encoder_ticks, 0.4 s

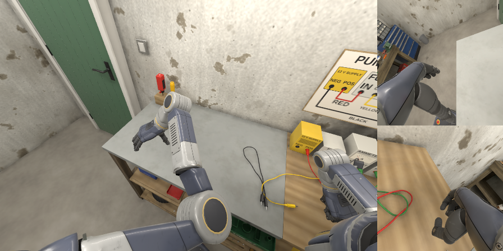R joints 94 59 -96 84 41 -116 163, 236 -549 58, 2 -14 -99, -98 -18 1, 10, tips 18 29 107, 17 65 108, 7 43 74, -10 40 66, -22 39 60. L joints -62 68 68 76 82 96 -104, 499 115 195, 0 -1 -100, -3 -100 1, 96, tips 15 12 123, 21 -106 124, 4 -106 125, -13 -107 122, -28 -104 102. Torso joints 674. Base. Camera 113 -8 687, 70 -4 -72, -6 -100 0
3121,2724,957,3007,2520,732,3908,10,18,29,107,17,65,108,7,43,74,-10,40,66,-22,39,60,1342,2816,2824,2911,2976,3145,864,96,15,12,123,21,-106,124,4,-106,125,-13,-107,122,-28,-104,102,674,0,0,2048

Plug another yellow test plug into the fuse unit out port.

3124,2726,956,3001,2520,739,3901,10,18,29,107,18,65,108,7,44,73,-10,40,66,-21,39,60,1336,2817,2821,2909,2973,3149,869,96,15,12,123,21,-106,124,4,-106,125,-13,-107,122,-28,-104,102,674,28,97,2046
